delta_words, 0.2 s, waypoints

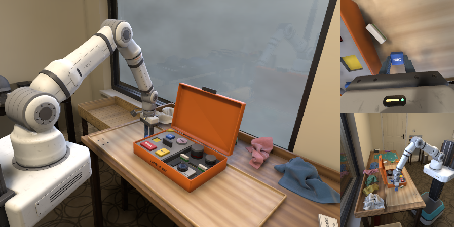R -84 615 1130, 0 100 0, -60 0 80, 35. Camera 645, 2 39 92, 100 -5 0

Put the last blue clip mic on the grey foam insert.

R up 12 tipaway 0 close 10
